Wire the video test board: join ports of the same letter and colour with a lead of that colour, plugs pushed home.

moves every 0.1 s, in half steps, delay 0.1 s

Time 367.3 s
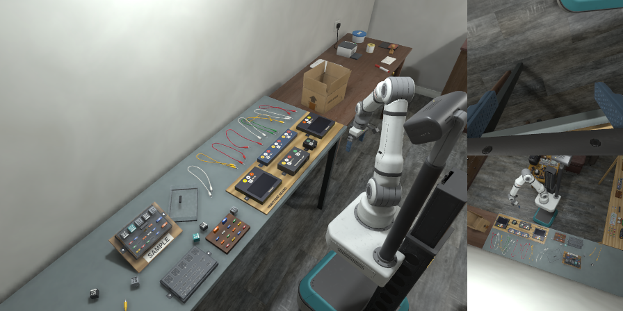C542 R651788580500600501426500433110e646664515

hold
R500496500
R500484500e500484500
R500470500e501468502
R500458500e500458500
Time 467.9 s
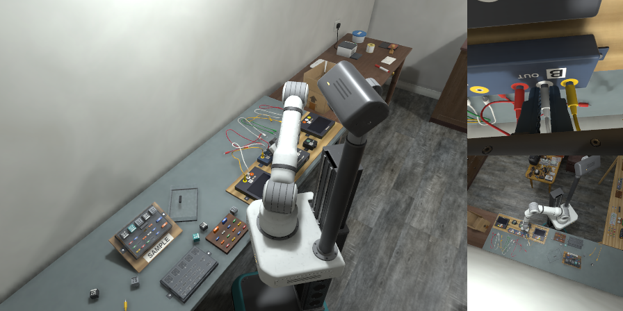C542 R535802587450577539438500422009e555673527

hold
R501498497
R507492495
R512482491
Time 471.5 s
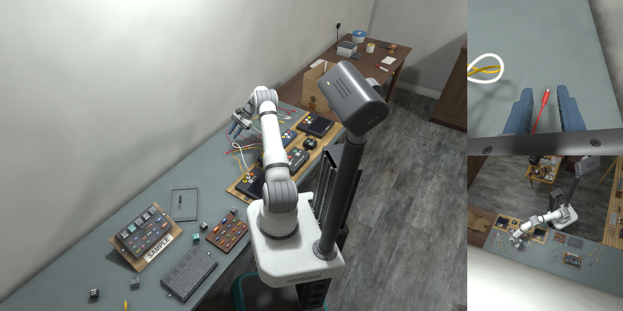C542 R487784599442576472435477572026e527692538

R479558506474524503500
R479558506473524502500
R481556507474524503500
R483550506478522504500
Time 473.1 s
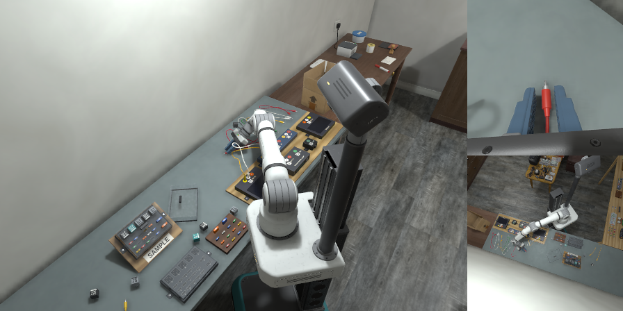C542 R480812602429564470461500592020e527722543

R500512500
hold
hold
R500502500500500500480
hold
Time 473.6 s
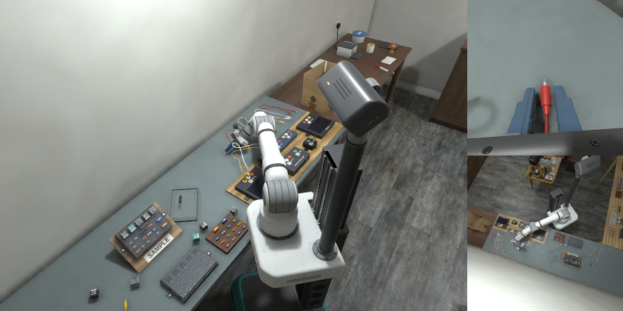C542 R480814602429564470461500592020e527724543

hold
hold
hold
hold
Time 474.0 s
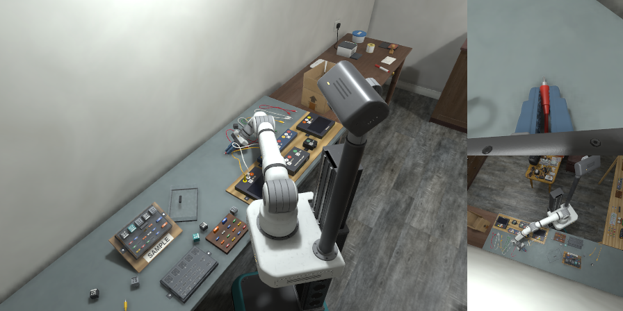C542 R480814602429564470461500592009e527724543

hold
hold
R499492498
R499480498
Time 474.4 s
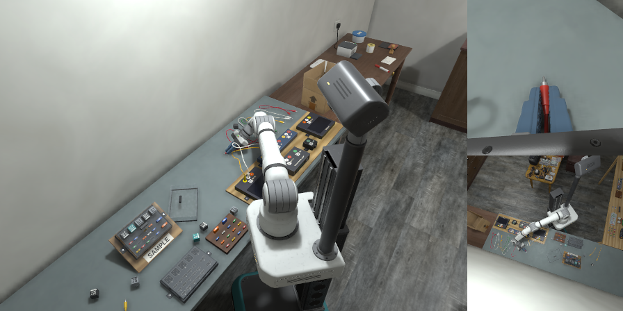C542 R480814602429564470461500592009e527723543

R500458500
R501442497503498497500
R502436495507494491500
R505440490512490487500
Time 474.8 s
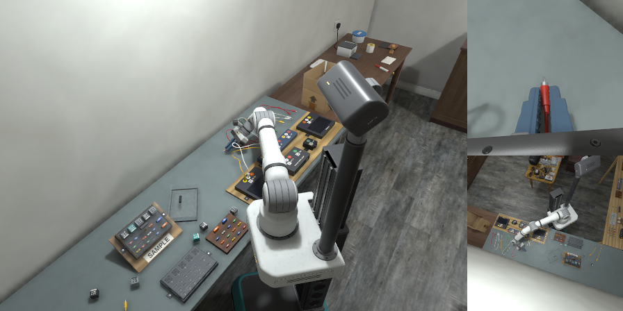C542 R480804602431566470460499592009e526711542

R508446486516486481500
R510450486521484477500
R509454484523482476500
R511456483523482476500
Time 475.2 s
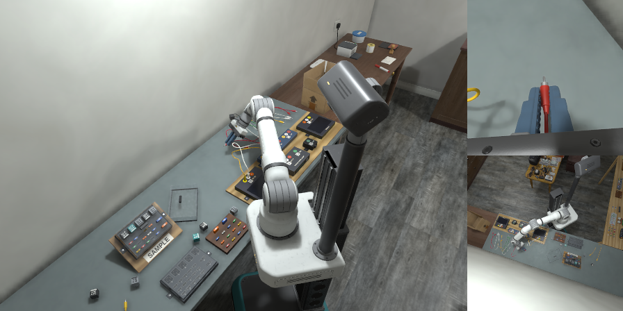C542 R482793599444579474450493586009e523691537

R509456484524480478500
R510456486525480480500
R511456485523480481500
R510456486523478481500
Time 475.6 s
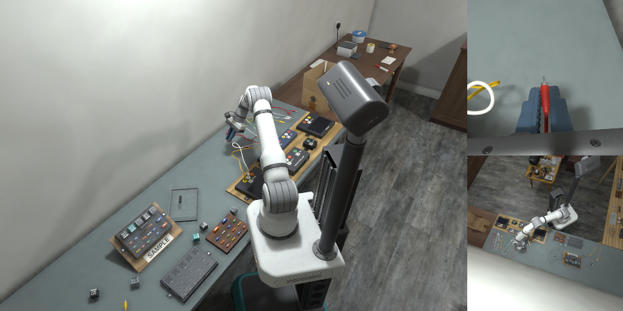C542 R484783595460590483437487576009e519675530

R510458486525478480500
R509458484525478482500
R511458483523478483500
R511458485523476483500
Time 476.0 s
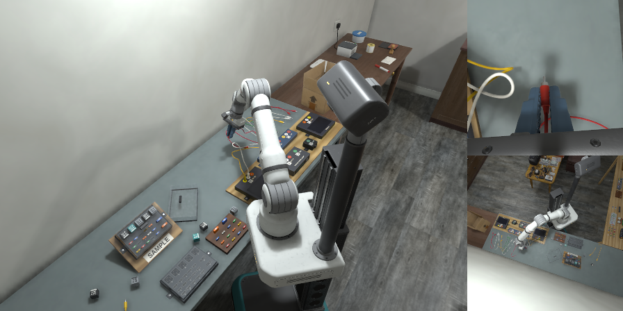C542 R487774592475597495423484562009e517662520

R510458486524474485500
R510456486522476485500
R510456486522476485500
R510458488525474486500
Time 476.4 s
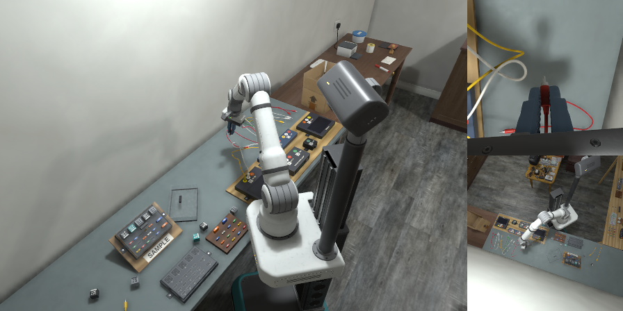C542 R489765589487599509412484544009e516651510

R513462484523474487500
R516466479520474486500
R522476473520472484500
R530484465518472485500
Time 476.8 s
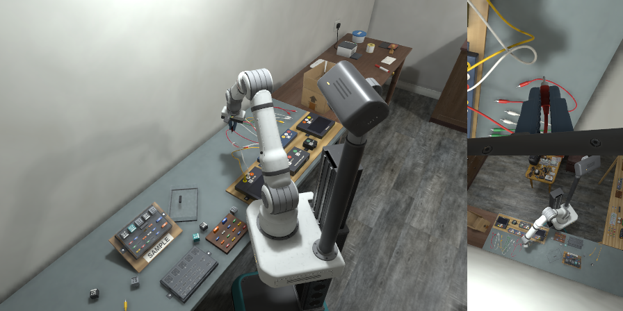C542 R492757585494597523403488523009e517643499

R536492459516470486500
R539498456516470486500
R541500455514470486500
R540500453514468486500
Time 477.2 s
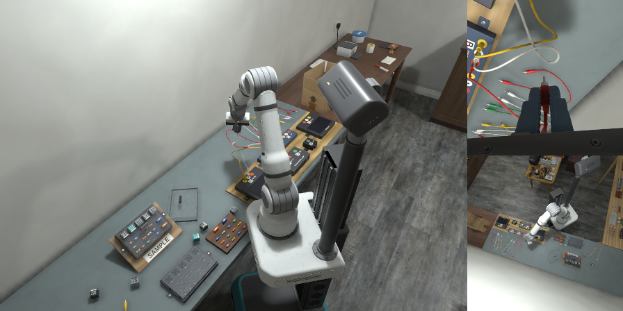C542 R499756576498594535400498500009e520636490

R541500450512468487500
R543500450513468489500
R545500449514466491500
R545502449512468491500
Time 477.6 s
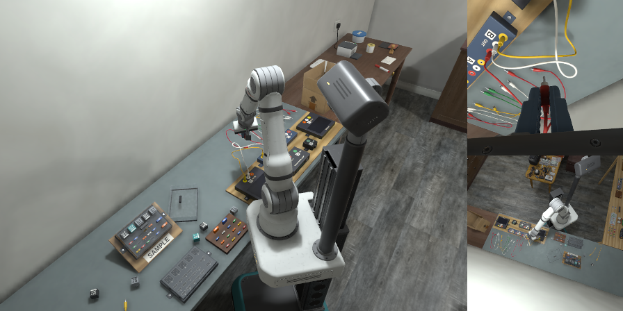C542 R509756565496590544403508475009e526631481

R534508460509474495500
R523512475507480495500
R516516481503482497500
R515520482502480499500
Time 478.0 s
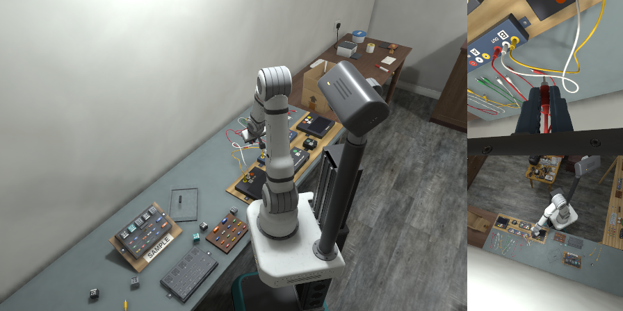C542 R515758557491587548410514458009e529630478

R513538478501472502500
R512558481499466503500
R509570484498466505500
R507574485497466510500
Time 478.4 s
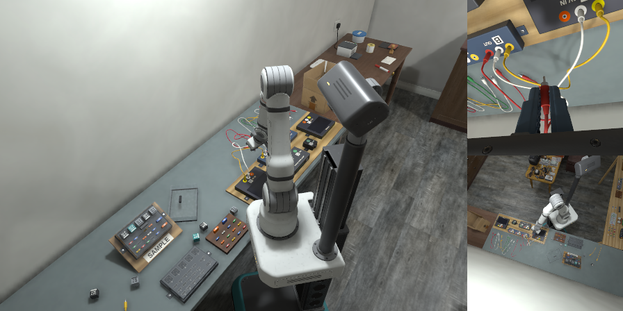C542 R518768553480587545421514440009e532634488

R506574483499466513500
R505574485497466516500
R500570487498468518500
R492562490501470519500
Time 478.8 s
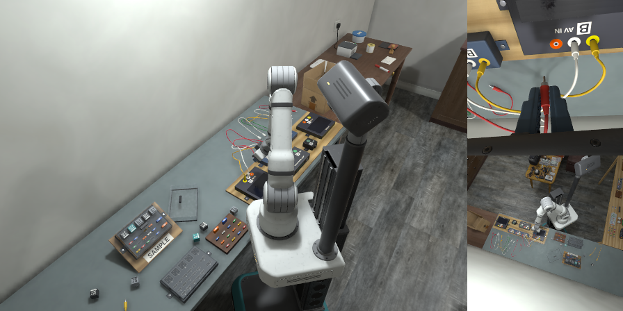C542 R519784550461585536438505422009e541647507

R484550497503470518500
R479540501504474516500
R482528503502482510500
R487516500502488506500
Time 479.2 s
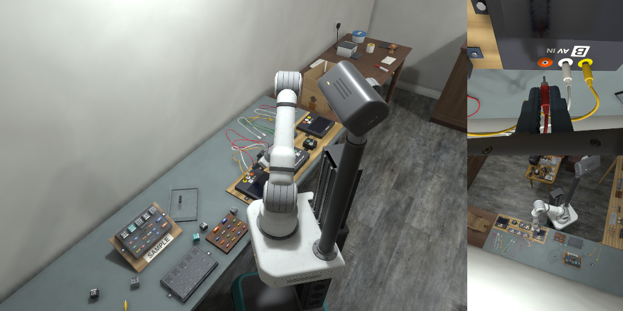C542 R516794549444578528455500411009e546658518

R494506500501494504500
hold
hold
hold
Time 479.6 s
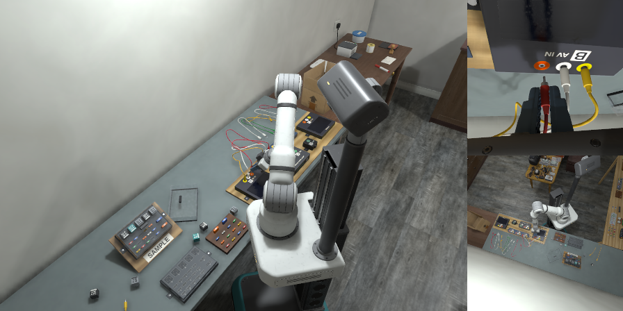C542 R515796550441577526459499409009e546659519

hold
R500504500
R501510502
R499510503
R499508503
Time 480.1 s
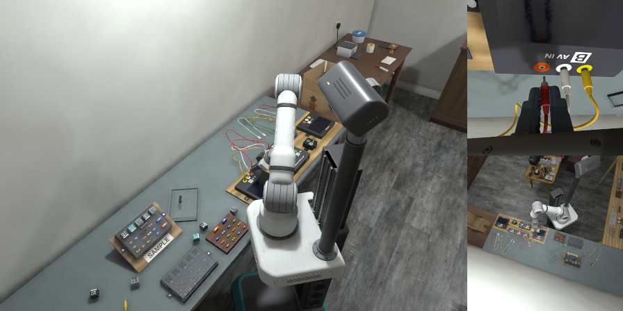C542 R515797550441577526459499409009e546660520

R499508503
R501510502
R500512500
R500512500
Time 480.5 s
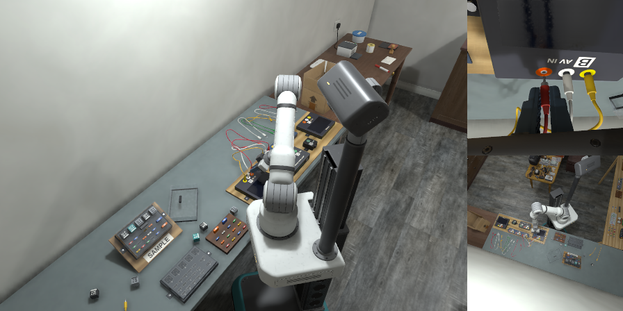C542 R515799550441577526459499409009e546663522

R500510500
R500510500
R500514500
R500518500
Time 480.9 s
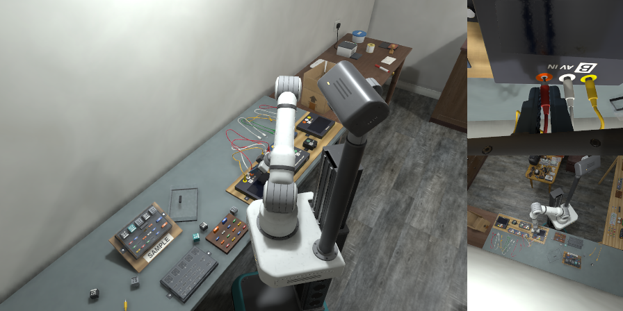C542 R515801550441576526459500409009e547664523

R498520501
R498524501
R498526501
R496528501
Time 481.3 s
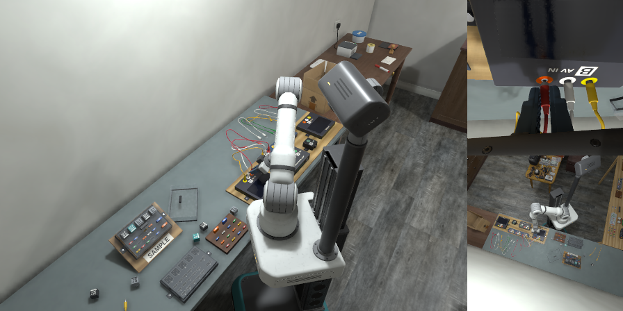C542 R515802550440575527459500409009e548665524

hold
hold
R498510501
R500502500498500494510
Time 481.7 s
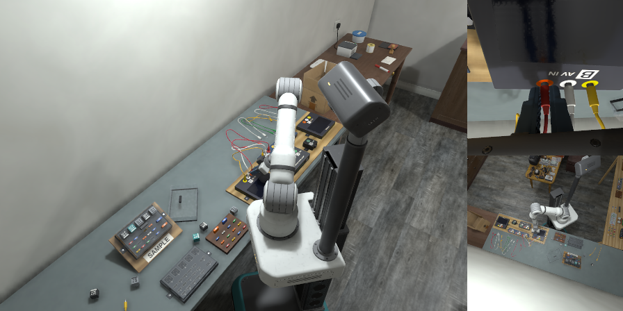C542 R515802550440575527459500409009e548666524

R500500500499500496509
hold
hold
R502498499499500498500
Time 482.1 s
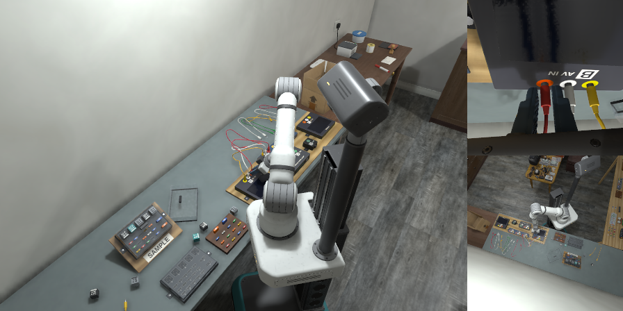C542 R515802550441576526459500409018e547666524

R507492495
R512482493
R522468492
R527454488500500496500
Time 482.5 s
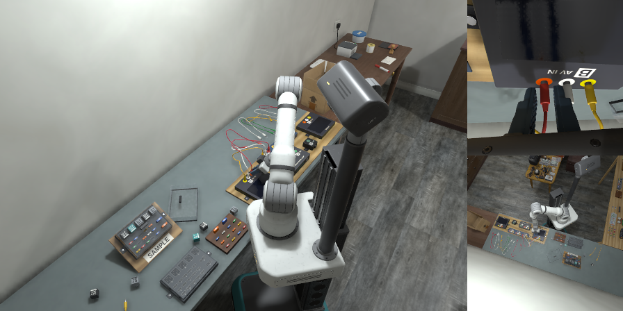C542 R517800549442577526459500409018e549662521

R526444488504500488500
R514442493506500481500
R502442495507502472500
R496442500508502465508
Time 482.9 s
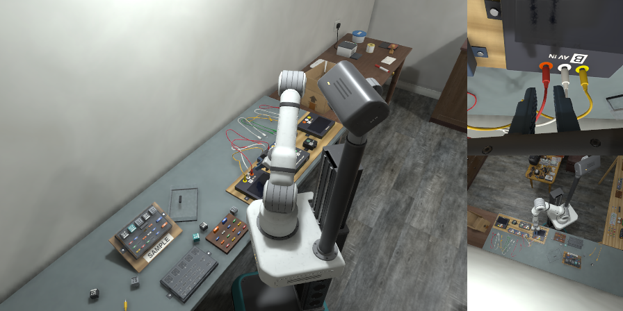C542 R521788547450582529459507409018e544647507

R492440501510500464500
R490438502510500464500
R492438501510502464500
R490436502510504464500
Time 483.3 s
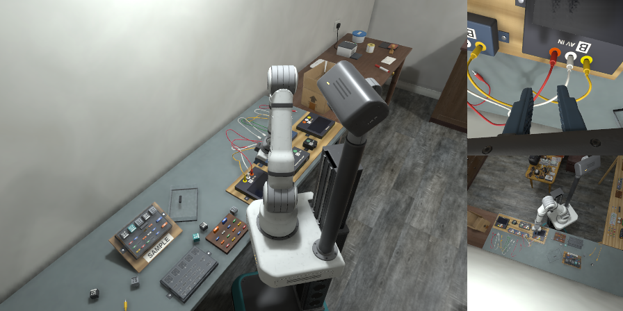C542 R519774547474590536462524411026e533635489

R483438500508504463500
R475442496506504464500
R459456488500502466500
R443470479496500465500
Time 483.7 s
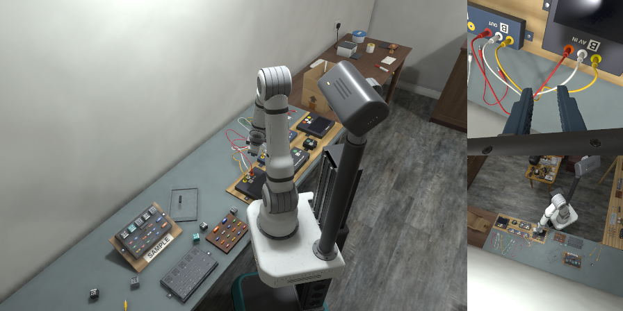C542 R515761546500591541468539413026e525629474

R431480475491500465500
R426484472487500464500
R422488469485504465500
R422488467484506468500
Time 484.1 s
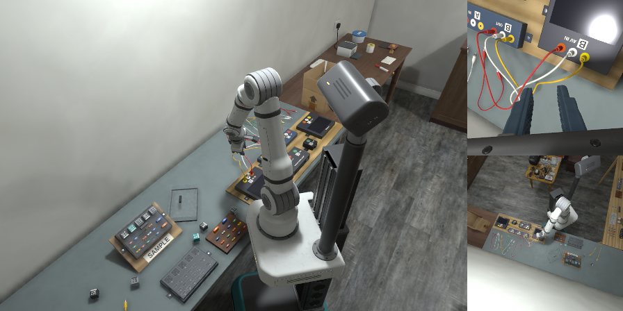C542 R500757541524591534478539411026e514631473

R422488467484506470500
R419486466486502473500
R415486466489494483500
R411486467495484491500
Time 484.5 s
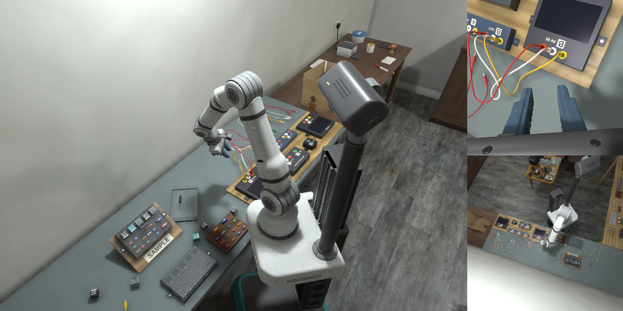C542 R482754533544587523483533407026e500635475

R410486465498474501500
R408486464500468506500
R407488458501468508500
R413490451500468506500
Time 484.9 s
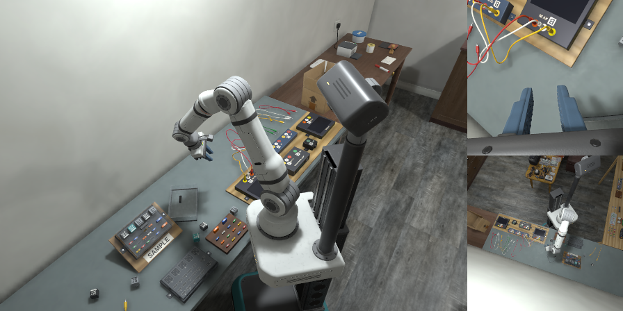C542 R462751525538587531502532405026e494636469

R422494439498466505500
R430496428497464503500
R438500421496464501500
R439500416496464501500
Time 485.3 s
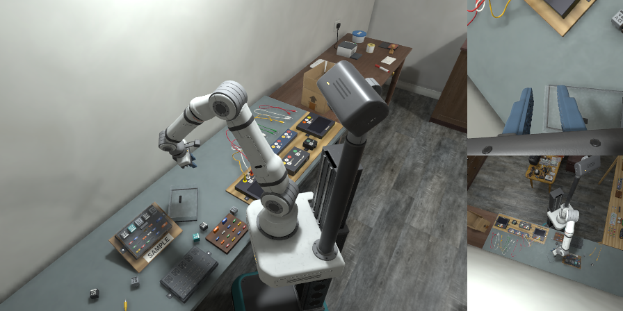C542 R445750511527588538525532409026e491635460

R439500416497466503500
R441500415497466503500
R441502415496466501500
R439502416497466503500
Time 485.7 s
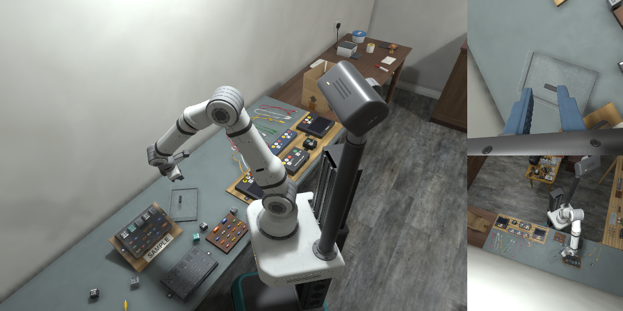C542 R432750493515589542548531418026e489635452

R439502416497466503500
R441500415497468503500
R440502414497468503500
R442504413497468503500
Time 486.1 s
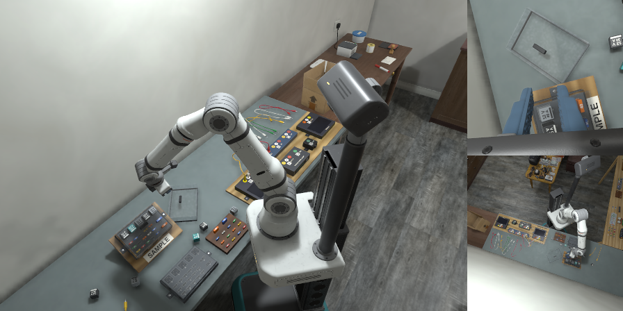C542 R418750474503590543566530432026e486636444

R450508412499470503500
R458512411500470500500
R466518410502470495500
R470522409505468492500
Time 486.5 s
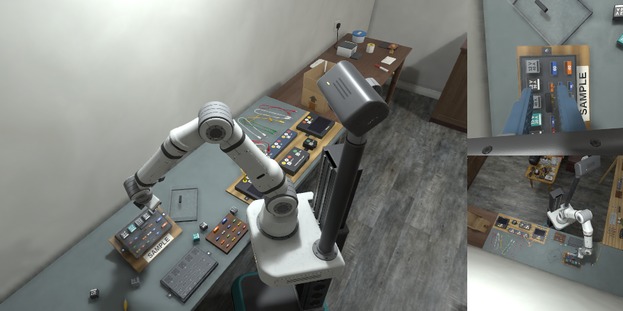C542 R408752455493590542580530449026e481639436

R474526407508468488500
R476526407510470488500
R476526407513470489500
R476524407513470489500
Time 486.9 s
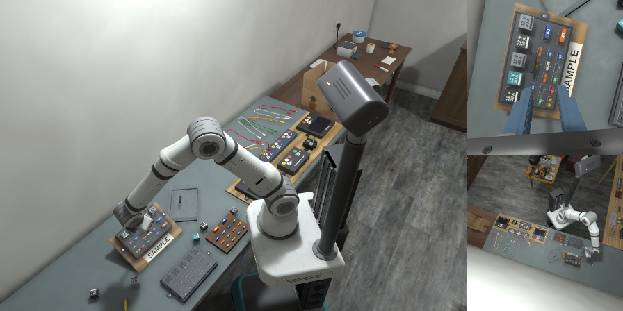C542 R403757437491588546591526468026e476644428

R478524406514472491500
R476524407514474493500
R476526407514474493500
R477528408515474494500
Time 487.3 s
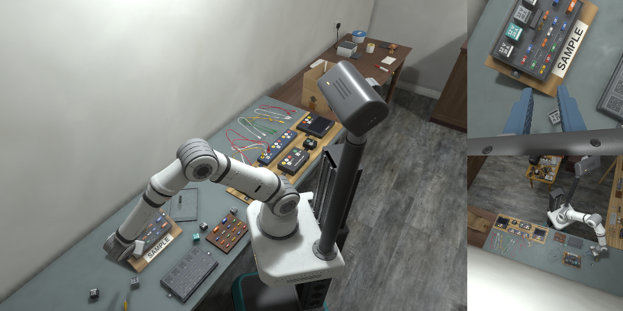C542 R397763414486583554598521494026e469656411

R476536417515476494500
R475546428515480494500
R474562441514484493500
R473574450516486492500
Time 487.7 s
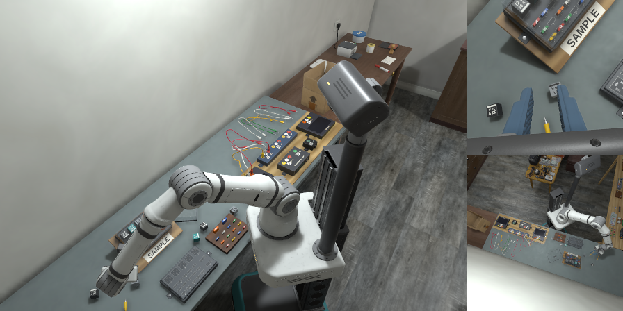C542 R392770399481578560598516510026e465666400

R475582460516488492500
R477582468515490494500
R483576478515492494500
R491570486515492494500
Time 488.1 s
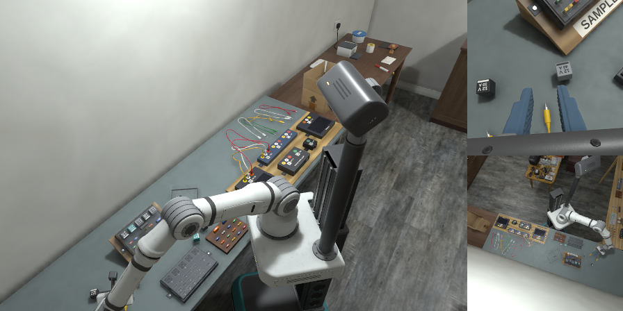C542 R386789389480571568597508521026e457692389

R495564493512494493500
R499556498511496494500
R500540500507496497500
R501524502504498499500
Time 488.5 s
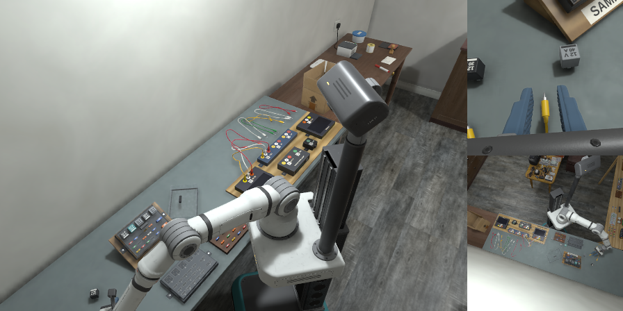C542 R385802387481565574597501525026e455706385

R500510500
hold
hold
hold
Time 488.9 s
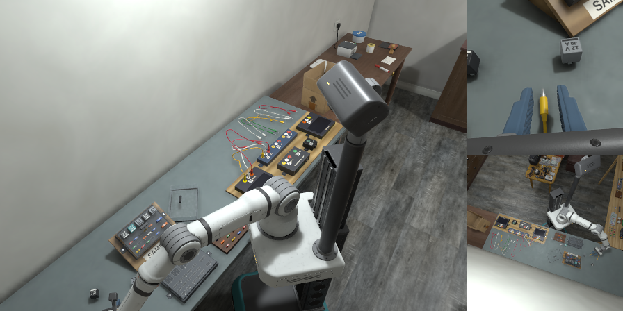C542 R385804387480564574597500526026e454707385

R498508501500500500494
R496518500
R494528500
R494530500
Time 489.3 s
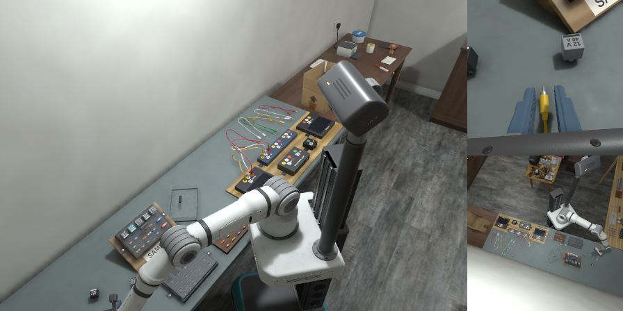C542 R384807387481564574597500526020e454709385

R496530501
R497524499
R500518500
R500512500
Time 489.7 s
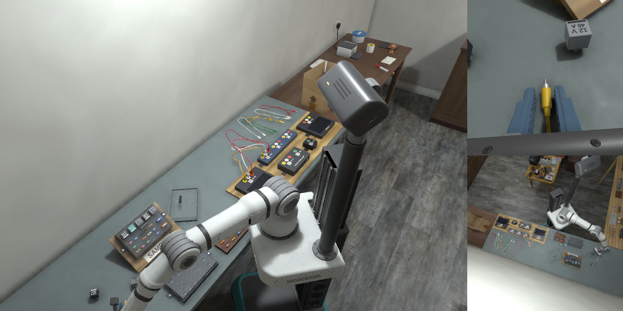C542 R383813387481564574597500525020e453716385

hold
hold
R503506501500498500480
hold
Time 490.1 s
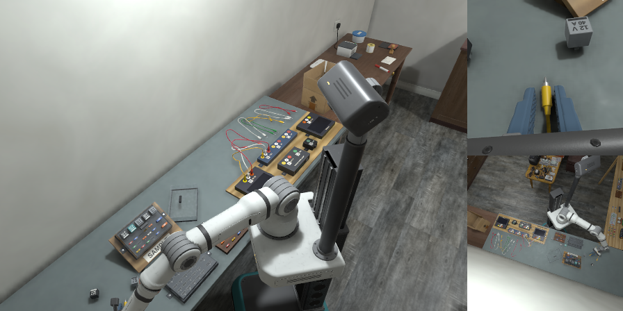C542 R383814387480564574597501526020e453716385

R502506499499500498500
R500506500
hold
hold
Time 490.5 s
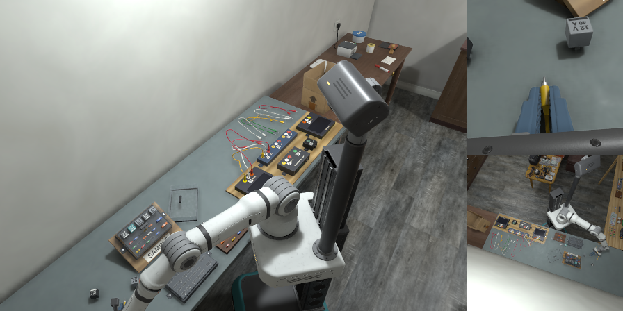C542 R383814387480564574597500526009e453717384

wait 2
R503500501
R503494501
R500476500
R499454498496500501500
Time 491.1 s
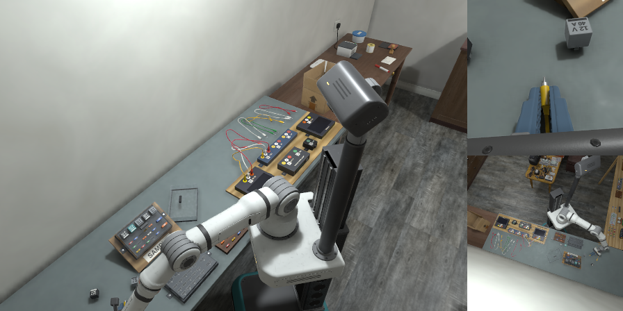C542 R383812387480564574597500526009e453714385

R499434496494500500500
R500420496492500501500
R498408494490500502500
R497402493490500502500
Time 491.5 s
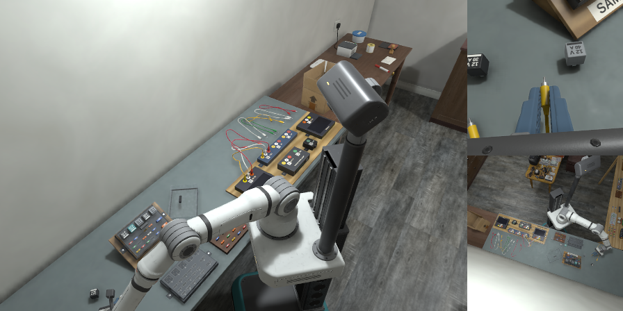C542 R383795386479569570596503527009e456698387

R497400493489500500500
R497400493489500500500
R499400492488500502500
R499402492488498502500
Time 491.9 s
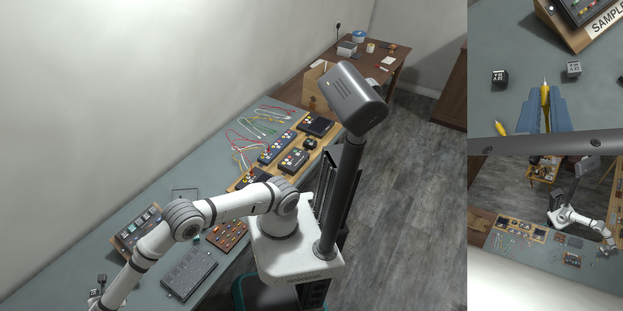C542 R383776385478573564596505527009e459685390

R497400491488498502500
R497400491486498503500
R497400491485498506500
R497398493486498507500
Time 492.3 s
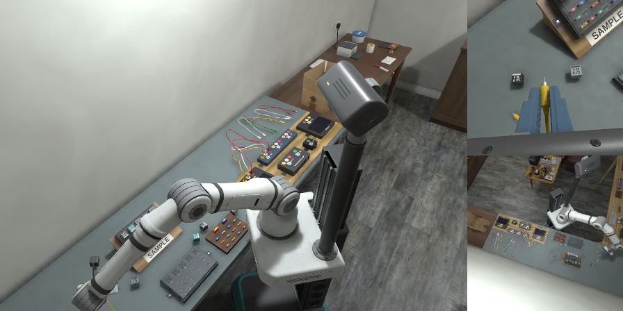C542 R382752382475580555595511528009e467666397

R498398490484496508500
R497398491484496508500
R497398491485496510500
R497398491485496510500
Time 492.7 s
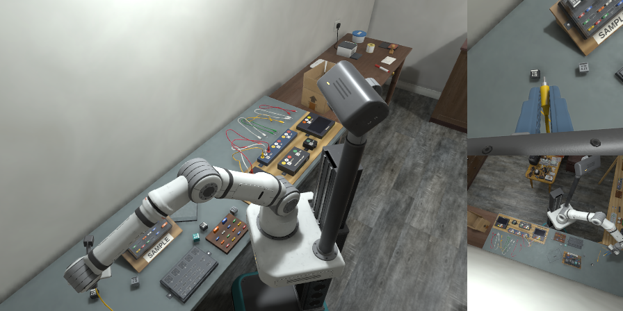C542 R381730380468583545594521528009e475654403

R499398492484496508500
R497396493484496508500
R497398491485496510500
R497398493485496512500
